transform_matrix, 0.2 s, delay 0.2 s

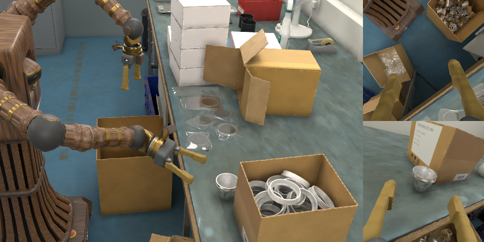R 666 -435 69, 83 -51 -24, -52 -86 2, 92. L 491 30 123, -6 2 -100, 50 87 -1, 85. Camera 463 -1392 870, 13 83 -54, 99 -13 4
right matrix: 0.210 -0.517 0.830 0.666 -0.108 -0.856 -0.506 -0.435 0.972 0.016 -0.236 0.069; gripper: 0.092
left matrix: -0.865 0.499 -0.056 0.491 0.499 0.866 0.017 0.030 0.057 -0.013 -0.998 0.123; gripper: 0.085

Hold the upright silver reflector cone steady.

done
